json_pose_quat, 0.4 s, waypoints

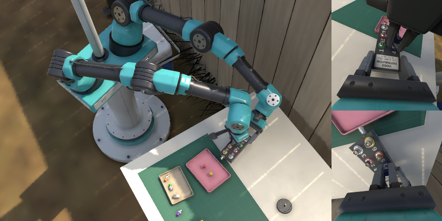R 802 31 99, -1 -1 -100, -94 34 0, 12. L 818 73 66, 0 -91 -42, -100 1 -1, 60. Camera 1122 -541 1585, -37 29 -88, 74 67 -10
{"right": {"position": [0.802, 0.031, 0.099], "rotation": [0.004, 0.573, -0.819, 0.001], "gripper": 0.012}, "left": {"position": [0.818, 0.073, 0.066], "rotation": [0.378, 0.593, -0.600, 0.381], "gripper": 0.060}}

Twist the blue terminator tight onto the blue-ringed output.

{"right": {"rotation": [0.004, 0.570, -0.822, 0.001], "gripper": 0.040}, "left": {"position": [0.818, 0.074, 0.067], "rotation": [0.378, 0.594, -0.598, 0.383], "gripper": 0.050}}
